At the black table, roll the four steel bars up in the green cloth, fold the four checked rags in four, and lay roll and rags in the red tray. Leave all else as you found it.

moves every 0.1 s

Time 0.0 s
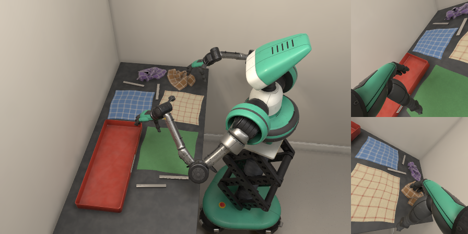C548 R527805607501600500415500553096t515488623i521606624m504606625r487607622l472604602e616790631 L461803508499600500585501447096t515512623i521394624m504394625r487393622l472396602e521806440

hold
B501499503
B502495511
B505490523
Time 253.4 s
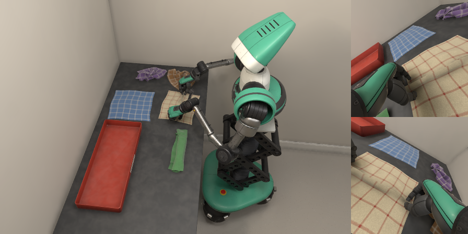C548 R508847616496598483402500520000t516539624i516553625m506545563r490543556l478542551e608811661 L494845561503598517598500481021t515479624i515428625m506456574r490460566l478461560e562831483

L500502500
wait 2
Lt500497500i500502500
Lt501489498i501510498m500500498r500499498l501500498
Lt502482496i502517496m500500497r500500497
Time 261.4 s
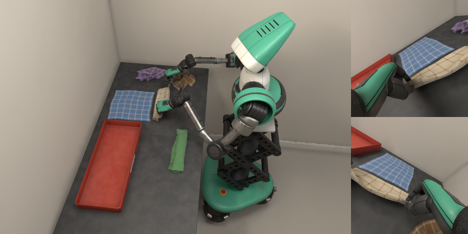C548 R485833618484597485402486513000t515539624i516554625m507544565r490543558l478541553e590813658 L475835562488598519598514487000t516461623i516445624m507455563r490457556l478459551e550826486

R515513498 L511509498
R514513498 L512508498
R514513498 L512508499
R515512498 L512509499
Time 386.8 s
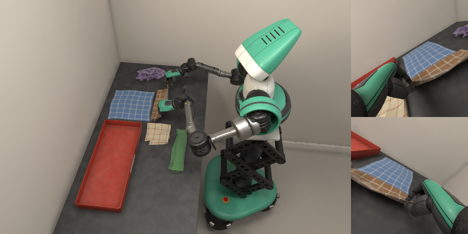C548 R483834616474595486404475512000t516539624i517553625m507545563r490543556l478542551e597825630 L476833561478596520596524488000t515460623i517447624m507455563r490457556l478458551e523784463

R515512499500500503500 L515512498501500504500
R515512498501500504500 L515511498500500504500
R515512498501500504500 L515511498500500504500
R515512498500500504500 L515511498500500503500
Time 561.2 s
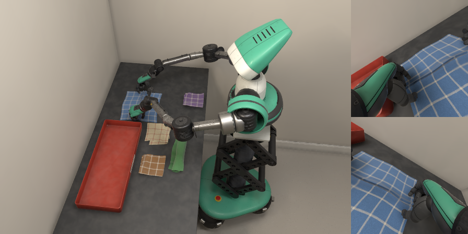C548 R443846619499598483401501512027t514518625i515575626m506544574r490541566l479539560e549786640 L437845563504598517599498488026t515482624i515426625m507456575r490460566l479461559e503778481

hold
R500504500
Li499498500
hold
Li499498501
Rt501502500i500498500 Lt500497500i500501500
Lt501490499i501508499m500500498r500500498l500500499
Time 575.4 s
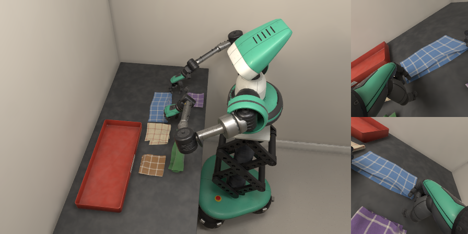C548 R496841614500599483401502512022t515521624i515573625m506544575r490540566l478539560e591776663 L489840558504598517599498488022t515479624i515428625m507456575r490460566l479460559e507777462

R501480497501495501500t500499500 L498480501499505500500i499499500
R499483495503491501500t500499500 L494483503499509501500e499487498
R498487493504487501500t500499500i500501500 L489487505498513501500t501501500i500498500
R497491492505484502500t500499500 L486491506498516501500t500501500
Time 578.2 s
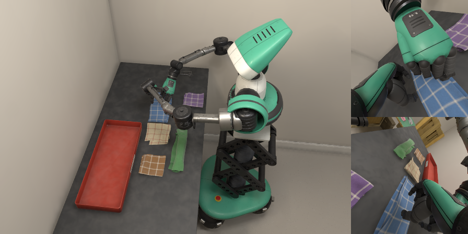C548 R482833588470595505487501401029t515517624i515577625m506544575r490540566l478539560e566782654 L460832589494600499489499401028t515483624i515423625m507456575r490460566l479460559e505776497

L500499501500501501500
hold
L500500500
R500500500
R500501500 L500501499t500501500
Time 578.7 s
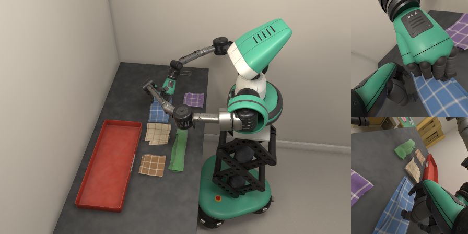C548 R481834588470595505488502401029t515517624i515577625m506544575r490540566l478539560e566782654 L460832589493600499488498401029t515483624i515423625m507456575r490460566l479460559e505776498

R499504500 L499503499
R498508501t500499500i500501500 L499508500i500499500
R497513502e498501499 L498514501e501503505
R497517502t500499500 L498518500t500501500
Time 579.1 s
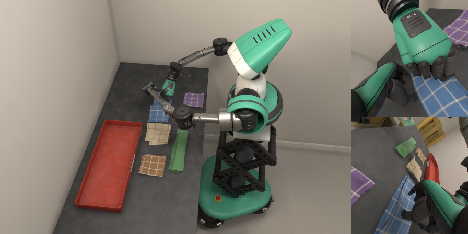C548 R481837588470595505488502401030t515516624i515578625m506544575r490540566l478539560e566783654 L460836589493600499488498401030t515484624i515422625m507456575r490460566l479460559e505777498

R497519502 L498519500
R498518501 L500517500
R499515501 L500515500
R499512501 L500512499
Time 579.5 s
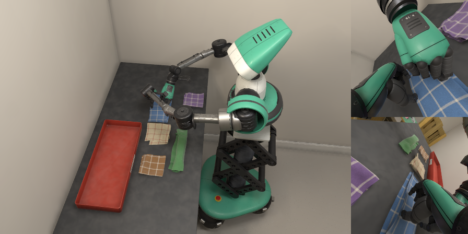C548 R480844589470595505488502401030t515516624i515578625m506544575r490540566l478539560e565785653 L459843589493600499488498401030t515484624i515422625m507456575r490460566l479460559e506780500

R500510500 L500511499
R500508500 L500508500
R500505500 L500505500
L500504500
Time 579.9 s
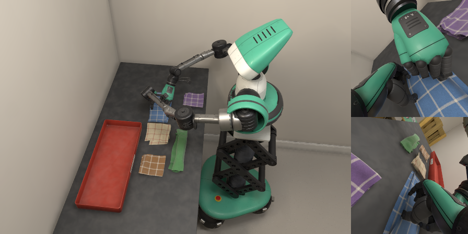C548 R480846589469595505488501401030t515515624i515577625m506544575r490540566l478539560e565787652 L459845589493600500488499401030t515485624i515423625m507456575r490460566l479460559e507782501

Ri500501500 Li500499500
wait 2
Rt500503500i500498500 Lt500497500i500502500
Rt501508499i501493499m500500498r500500498l500500499 Lt501492500i501507500m500501498r500500499l500500499
Rt501513499i501488499m500500497r500500497l501500497 Lt501488499i501511499m500500497r500500497l500500497
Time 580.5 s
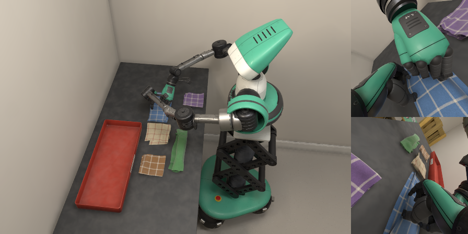C548 R480846589469595505488501401025t515519624i515575625m506544573r490540565l478539559e565787652 L459845589493600500488499401024t515480624i515426625m507456573r490460565l479460558e507782501

Rt501512498i501488498m500500497r500500497 Lt501489499i501511499m500500497
Rt501512498i501488498m500500497r500500497l501501497 Li501508499m500500497r500500497l501499498
Rt501506499i501493499m500500497r500500497 Li500504500m500500497r500500497l501499498
Rt501502500i501497500r500500498l500500499 Lt500499500i500501500r500500498
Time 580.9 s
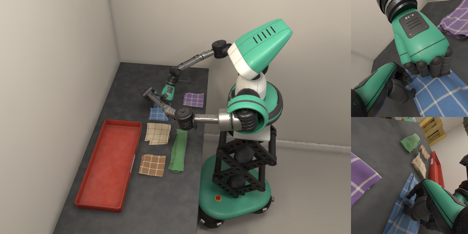C548 R480847589469595505487501401008t515531622i516564623m506543569r490540561l479540555e565787652 L459845589493600500488499401012t516472623i516434624m507456569r490460561l479459555e507782501

Rt501496501i500503501m500500502r500500501l501500501 Lt500503501i500497501m500500501r500500501l500501501
Rt500492502i499507502m500500502r500501503l500499504 Lt499506501i499494501l500500503
Rt500491502i499508502m500500502r500500504 Lt499507501i499493501m500500502r500500502
Rt500491502i499509502m500500502r500500502l500500502 Lt500507501i499493501m500500502r500500502l500500502
Rt501493501i499509502m500500502r500500502l500500501 Lt500505500i499493501m499500502r500500502
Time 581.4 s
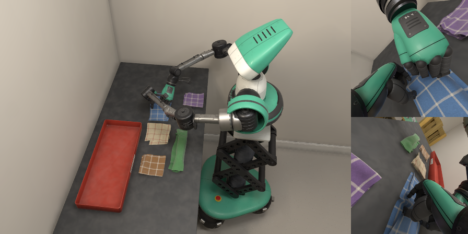C548 R480846589469595505487501401018t514523624i515568625m506543571r490540565l479539559e565787652 L459845589493600500488499401019t515477624i515431625m507456571r490460563l479460558e507782501

Ri499508501m500500502 Lt500504500m499500502r500500502l500501501
Ri499508501m500500502 Li500494501m500500502r500500502
Rt501498500 Lt501502500l500501501
Lt501501500i500494501m500500501
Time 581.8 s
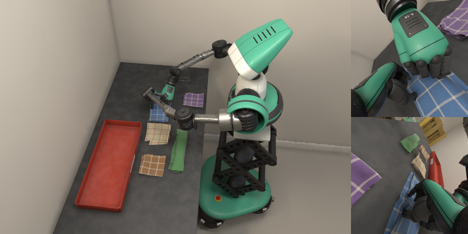C548 R480846589469595505487501401024t515519625i515573625m506543574r490541566l479539560e565787652 L459845589493600500488499401024t515481624i515428625m506457574r490460566l478461559e507782501

Rt501505500i501498500 Lt501496500i500501500
Rt501510499i501492499m500500498r500500498l500500499 Lt501488498i501509498m500500498r500500498l501499499
Rt501515497i502487497m500500497r500500497l501500497 Lt501481496i502517496m500500497r500500497l501500497
Rt501513497m500500497 Lt501482495i502518495m500500497r500500497l501500497
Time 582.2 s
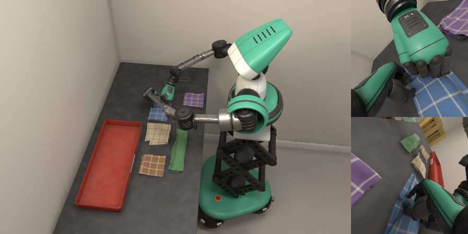C548 R480846589469595505487501401009t515530623i516564624m506543571r490540564l479539558e565787652 L459846589493600500488499401003t516467622i517440623m506457571r490460564l479461557e507782501

Rt501505499i501494499m500500497r500500497l501501497 Lt501490498i501510498m500500497r500500497l501500497
Rt501499501i500500501m500500497r500500497 Lt500500501i500500501m500500497r500500497
Rm500500497l500500498 Lt499502502i499498502r500500498l500500499
Rt500498501r499501498l500500498 Lt499506502i499494502m500500502r500500501l500500501
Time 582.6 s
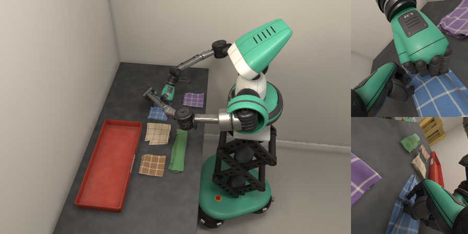C548 R480846589469595505487501401006t515532623i516562624m506543568r491540561l479540555e565787652 L459846589493600499488499401000t516463622i517444623m506457568r491460561l479461555e507782501

Ri499502501m500501499l500501499 Lt499510503i498489503m500501504r500499504l500500503
Rt500498501m500501501r500501501l500500501 Lt499511502i498488502l500500504
Rm500500502r500500502l500500502 Lt500510502i499489502m500500502r499500503
Rm500500503r500499502 Lt500508501i499491502m500499502
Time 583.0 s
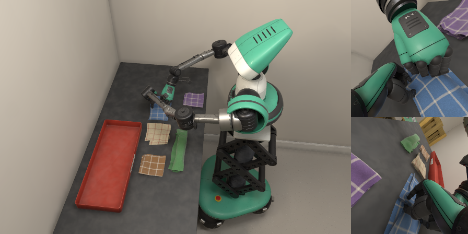C548 R480846589469595505488501401007t515531624i515562624m507543569r490541561l479540556e565787652 L459845589493600500488499401013t515474624i515434625m506457573r490460565l479461559e507782501

Rm500500503r500499502l500500502 Lt500506501i499492502r500500501
Rr500500502 Li499493501
Rm500500502 Lt500501500i499496501
Rt501497501i500503501m500500502r500500502l500500501 Lt500497499i500499500
Rt500496501i499504501m500500502r500500502l500500502 Lt501492499i501506499m500500499r500500499
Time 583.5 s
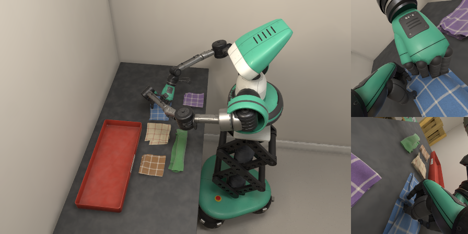C548 R480846589469595505487501401007t515531624i515562624m507543572r490541564l478540557e565787652 L459845589493600500488499401018t515477625i515431625m506456574r490460566l479461559e507782501

Rt500495501m499500502r500500502l501499502 Lt501487497i502511497m500500497r500500497l500500497
Ri500505501 Lt501483496i502516496
Rt501495500i500506501m500500501 Lt500488497i501511497m500500497r500500497l501500497
Lt500495499i500504499m500500497r500500497l501499498
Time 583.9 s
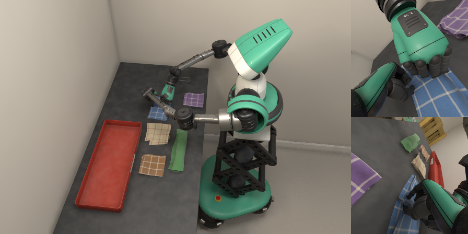C548 R480846589469595505487501401011t514528624i516564625m506543574r490541566l479539559e565787652 L459846589493600500488499401000t516462622i517444622m507456571r490460563l479461556e507782501

Rt501500500i499504501 Lt500499500i500500501m500500497l501499498
Rt501507499i500498500 Lt500501501i500499501m500500497r500500497l500500498
Rt502513497i501492498m500500497r500500497l500500498 Lt500502501i500498501m500500497l500500498
Rt502518495i502486496 Lt499502501i499497501r499499498
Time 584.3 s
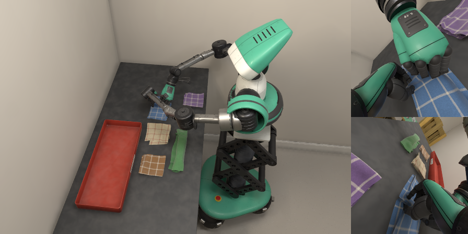C548 R480846589469595505488501401005t515533623i516562624m507543573r490541565l479539559e565787652 L459846589493600499488499401000t516463622i517444623m507456567r491460559l479460554e507782501

Rt501516495i502485495m500500497r500500497l501500497 Lt500503501r499499500l500499500
Rt501511496i502489496m500500497r500500497 Lt500503501i499496501m500500502r500499501l500500501
Rt501512496i502489496m500500497r500500497l501501497 Lt499504502i499495502m499500509r500501507l500501506
Rt501513496i502488496m500500497r500500497 Lt500500501i500498501m499500507r500501506
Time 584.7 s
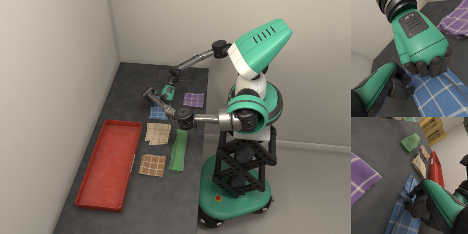C548 R480847589469595505487501401000t516540621i517556623m507543569r490540561l479539555e565787652 L459846589493600499488499401000t516464623i516442624m506457569r490460561l479460555e507782501

R500502500t501512496m500500497r500500497l500500498 Lt501494498i501504499m500500502r500500502l500500502
Rt501510497i502490497m500500497l500500498 Lt501489496i501509497m500500497r500500497l501500497
Rt500507498i501493498m500500497r500501497l500500498 Lt500493498i500506498r500500497l501499497
Rt500504499i500497499l500501498 Lt500496499i500503499m500500497r500500497l501499498
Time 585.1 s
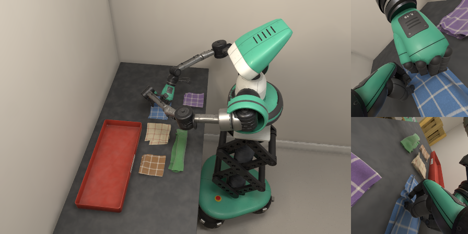C548 R480847589469595505487501401000t516540622i517555624m507543565r491541558l479540553e565787652 L459846589493600499488499401000t516461622i516444623m506457570r490460562l479460556e507782501

Rt500502500i500499500m500501498 Lt500497500i500502500m500500497r500500497l500499498
Rt500500501i500501500m500501500r499502500l500501500 Lt500498500i500501500m500500497l500500498
Rt500499501i500502501m500501501r499501501l500501501 Lt500499500i500500501m500500497r500499498l500500498
Rt500498501m500500503r500500503l500500502 Lt499500500m500499498
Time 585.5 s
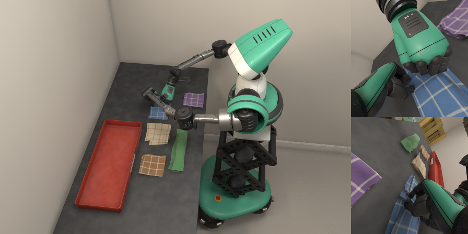C548 R480846589469595505487501401000t516539623i516556624m507545564r490542557l478541552e565787652 L459845589493600499488499401000t516461623i516444624m506456567r490460559l479460553e507782501

Ri499502501m500499504r500499503l500499503 Lt500501501i500499501m500499500l500500501
Rm499499504r500499504l501499503 Lm500500502r500499502
Rt499498501m499500504l501499503 Li500498501m500501503r500500503l500501502
Rt500501500i500499500r500500502 Lt500497499i500502499m500501503l501501502
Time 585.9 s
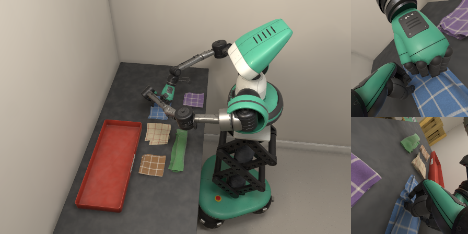C548 R480846589469595505487501401000t515539623i516556624m506544569r490541562l479540556e565787652 L459845589493600500488499401000t516462624i516444625m506456568r490459560l478460555e507782501

Rt501506498i501494498m501500500r500500499l500501500 Lt500492497i501507497m500500501r499500500l501500500
Rt502511496i502490496m500500497r500500497l500501498 Lt501488496i502511496m500499498r499499498l500499498
Rt501511496 Lm500500497r500500497
Rm500500497r500501497l500501498 Lm500500497r500499497l500499498
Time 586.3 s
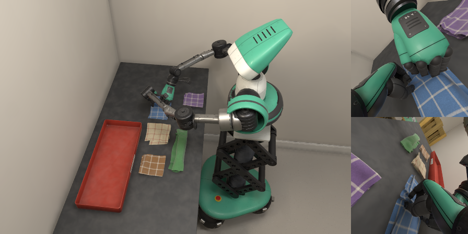C548 R480846589469595505487501401000t515540623i517555624m506544567r490541559l479541554e565787652 L459845589493600500488499401000t516461623i517444624m506456567r490459559l478459553e507782501

Rm500500497r500501497l500501498 Lm500500497r500499497l500499498
Rm500500497l500501498 Lm500500497l500499498
Rm500500497r500501498l500501498 Lm500499498r500499498
Rm500501498 Lm500499498
Rl500500499
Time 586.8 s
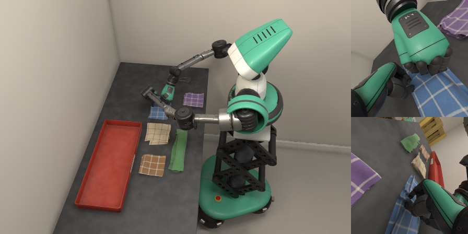C548 R480846589469595505487501401000t515540623i517555624m506544563r490543556l478542551e565787652 L459845589493600500488499401000t516461623i517444624m506455563r490457556l478458551e507782501

hold
R500501501 L500501500
R500499501 L500498500
R500493500 L500493500
R500486500 L500485500
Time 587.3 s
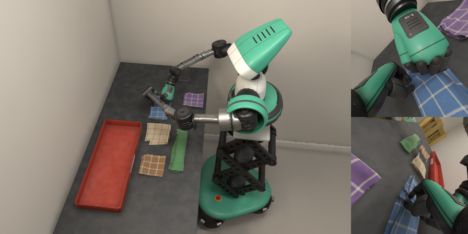C548 R479845589470595505488502401000t515540623i517555624m506545563r490543556l478542551e565786652 L459844589493600499488498401000t516461623i517444624m506455563r490457556l478458551e506782501

R500478499t500506498i500495498 L500478500
R502474499t500502500i500498500 L501473500
R502470499m500500501r500500501l501499501 L502470500
R503468499 L503467500e495482493
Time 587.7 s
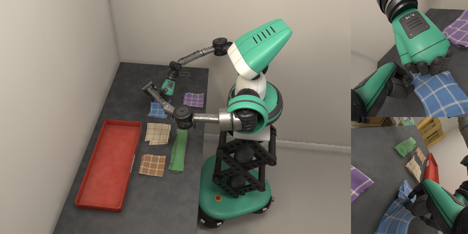C548 R480834589469595505487502401000t515539624i516556624m506545563r490543557l478541552e565783654 L460833589493600499488499401000t516461623i517444624m506455563r490457556l478458551e505777498

R504466498t500504499i500496499m500500502 L504466499e495480493
R505465498 L504465499
R505465498r500500501l500500501 L506465499
R506466498e501486504 L507465499
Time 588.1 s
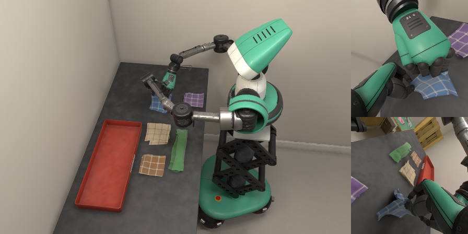C548 R482821588469595505487502401000t515540624i516556625m506545565r490543558l478541552e566779655 L462819589493600499488499401000t516461623i517444624m506455563r490457556l478458551e503770495

R510470498500500499500 L511470499500500499500
R517476497500500497500 L516476498499500497500
R525484496500500496500 L524484497499500496500
R532490495499500495500 L532490496499500495500
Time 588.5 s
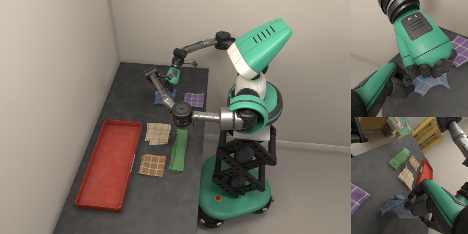C548 R489812587472596505488502401000t515540624i516556625m506545565r490543558l478541553e568774657 L469811588496600499488498401000t516461623i517444624m506455563r490457556l478458551e503765491

R537496495499500494500 L537495495500500494500e498495482
R539498495499500494500t501506498i501495498 L539497495500500494500
R540498495499500494500t501507498i501493498m500500499r499500499l500500499 L540498495499500494500
R540498495499500494500t501509497i501492497m500500498r499500498 L540499495499500494500
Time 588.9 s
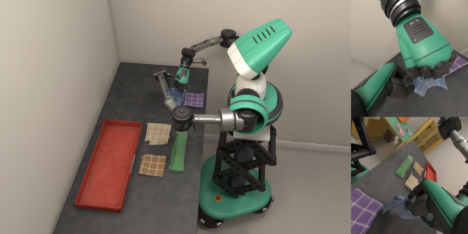C548 R505811585480598504487501401000t515540624i516555625m506545564r490543558l478541552e576773661 L485810586503600498488498401000t516460623i517444624m506455563r490457556l478458551e502764484

R540498494499500493500t501510497i502491497l500501498 L540498495499500493500
R540499494500500493500t501512496i502489496 L540498495499500493500
R537499494500500494500r500501499 L537498495499500494500e501497489
R533499495499500495500t501512495 L533499495499500495500e500496493
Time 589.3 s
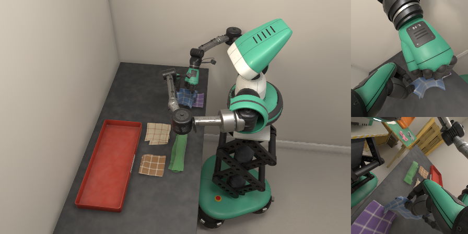C548 R521810582488599504487502401000t515540624i517555625m507545563r490543556l478542551e585771663 L500809584511599497488498401000t516460623i517444624m506455563r490457556l478458551e502764479

R526498496499500495500i502488495e514492503 L526499496499500495500e500497494
R519500498t501508497i501492497 L519500498
R509498499t500505499i500496499 L509498499500500498500
Rm500500501r500499501l501499501
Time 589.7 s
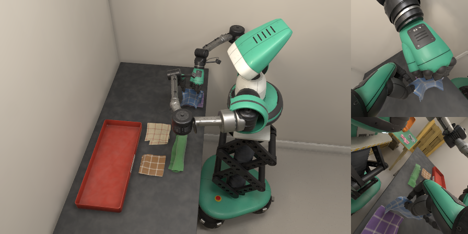C548 R527810582491600503487502401000t515540624i516555625m507545563r490543556l478542551e589768664 L507809583515599496488498401000t516460623i517444624m506455563r490457556l478458551e502763478

R501500499500499499500 L500500500
Rr500499502l501499501 L500500500
R500500500i501495498m500500501
Rl500500501
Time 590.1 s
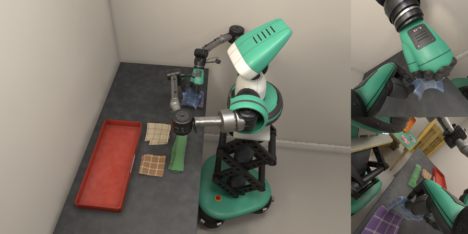C548 R528810581492600503488502401000t515540624i516556625m507545564r490542558l478541552e589768664 L507809583515599496488498401000t516460623i517444624m506455563r490457556l478458551e502763478

hold
hold
hold
hold
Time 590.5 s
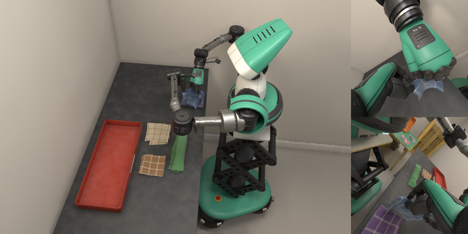C548 R528810581492600503488502401000t515540624i516556625m507545565r490542558l478541553e589768664 L507809583515599496488498401000t516460623i517444624m506455563r490457556l478458551e502763478

hold
hold
hold
hold
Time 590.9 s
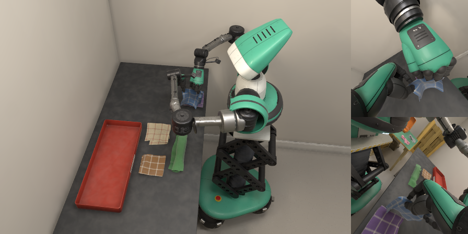C548 R528810581492600503488502401000t515540624i516556625m507545565r490542558l478541553e589768664 L507809583515599496488498401000t516460623i517444624m506455563r490457556l478458551e502763478

hold
hold
hold
hold
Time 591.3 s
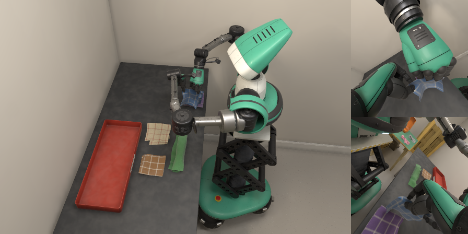C548 R528810581492600503488502401000t515540624i516556625m507545565r490542558l478541553e589768664 L507809583515599496488498401000t516460623i517444624m506455563r490457556l478458551e502763478

hold
hold
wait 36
L500500500
R500502500 L500502500501500500500
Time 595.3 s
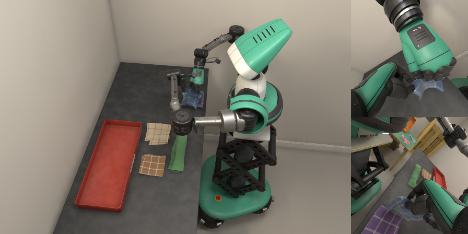C548 R528810581492600503488502401000t515540624i516556625m507545565r490542558l478541553e589768664 L507809583515599496488498401000t516460623i517444624m506455563r490457556l478458551e502763478

R500504500501501500500 L500504501
R501508501502501500500 L500509501502500500500
R501512502504500500500 L501512502504500500500
R501516501505499499500 L501516501505500499500
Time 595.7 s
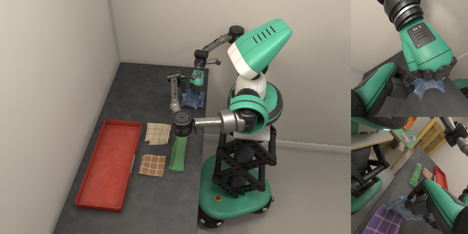C548 R528813582492600506487505401000t515540624i516556625m507545565r490542558l478541553e589769664 L507812584515599499488501401000t516460623i517444624m506455563r490457556l478458551e502766477

R500517499505500499500 L500517499505500499500
R499516494505500500500 L499517494505500499500
R499515490505500500500 L499515490505500500500
R499513485504500500500 L499513485505500500500t500489496
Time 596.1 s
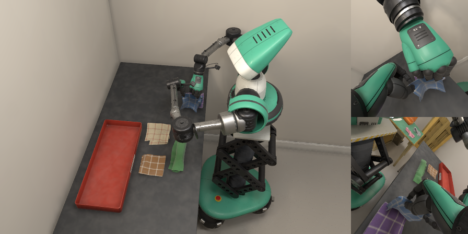C548 R527820580493599512488511401000t515540624i516556625m507545565r490542558l478541553e584772663 L507819582516598506488508401000t516460623i517444624m506455563r490457556l478458551e503771472

R498513482504500500500 L498513481504500499500
R498514480504500500500 L497514479504500499500
R498516479504500500500 L497516480503500499500e507508478
R498518480503500500500 L498518481503500500500
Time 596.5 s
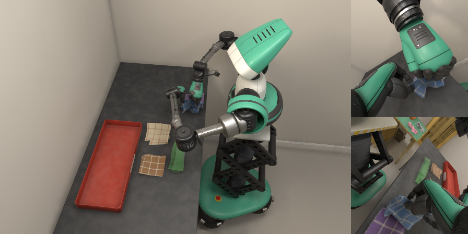C548 R527826573493598518488517402000t515540624i516556625m507545565r490542558l478541553e574776659 L506824575517598512488514402000t516460623i517444624m506455563r490457556l478458551e506776463

R498518481503500500500t501506498i501494498 L498519481503500500500
R498519482503500500500t501507498i501492498r500501499l501500499 L499520481
R498518481503500500500t501509497i501491497m500500499 L498519481502500499500
R498518481502500500500t501505498i501495498 L498518481503500499500
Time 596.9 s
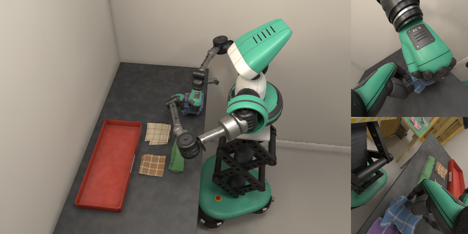C548 R526833566494597522488521403000t515540624i516555625m507545564r490543557l479541552e565781654 L505832568517597515488517402000t516460623i517444624m506455563r490457556l478458551e510780456

R498517481502500500500 L498517481503500499500
R498516482503500500500m500500501 L498516481503500500500
R499515482503500500500l500500501 L498515482503500500500
R498513482503500500500r500500501e482506484 L498513482503500500500
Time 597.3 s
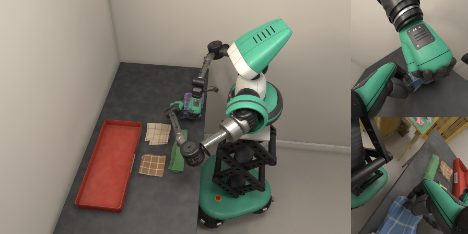C548 R525839560494597526488525404000t515540624i517555625m507545564r490543557l479541552e558786647 L505838561518597519488521403000t516460623i517444624m506455563r490457556l478458551e514784449

R498511482502500500500 L498512482502501499500
R498508484502500500500 L498509484502500499500
R499506486502500500500 L499507487502500500500
R499503490 L499503491502500500500
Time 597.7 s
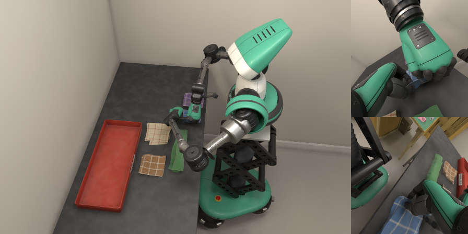C548 R524844552495596529488528405000t515540624i517555625m507545565r490543558l478541553e552788641 L504843554518596522488525404000t516460623i517444624m506455563r490457556l478458551e518786444

R500502494501500500500 L499502494
L499501497
hold
R500500500
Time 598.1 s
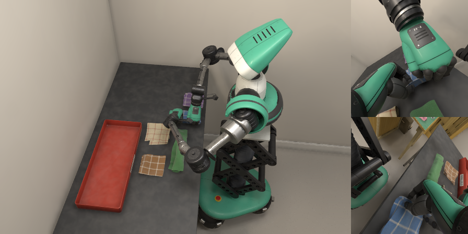C548 R524844551495595530488529405000t515540624i517555625m507545565r490543558l478541553e550789640 L503843552519595523488526404000t516460623i517444625m506455563r490457556l478458551e519786443

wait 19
Rt501507498i501493498 Lt501485494i502514494m500500501
R500500499499500500500t501510497i501491497m500499501r500499500 Lt502477489i504523489
R500499499498500500500t501507498i501493498m500500502r500499501l501500502 L500499499498500501500t501482492i502518492
R500499499497500500500t500499500i500500499m500500502r500498503l501499504 L500499499497500501500t501484493i503516493
R500499499497500501500t500494500i499504500m500498505r500497505l500499503 L500499498497500501500t501489496i502512496m500500502r500501502l500500501
